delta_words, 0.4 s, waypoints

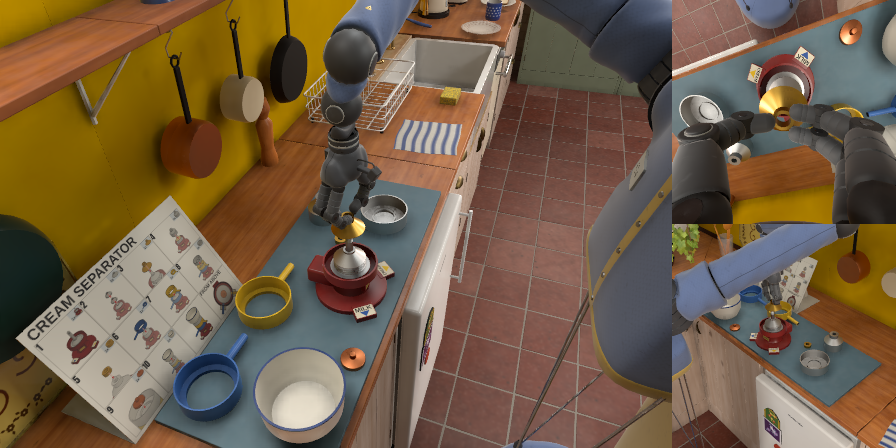R -7 671 826, 1 100 2, -69 2 -73, 16, tips 0 -22 159, 15 16 161, -15 17 161. Base. Camera 1819, -3 64 77, 100 5 0

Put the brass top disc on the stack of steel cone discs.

R down 17 near 1 tipaway 0 close 15t500508496i500494497m500493496 B500500500
